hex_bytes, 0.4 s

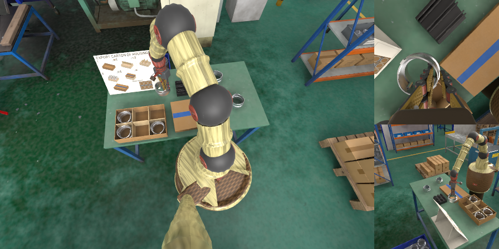R -142 840 633, 6 100 -4, 84 -8 -54, 15. Base. Camera 1021, 0 92 39, 100 0 0

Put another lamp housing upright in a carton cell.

32872E7E67D580684FFF4800800800
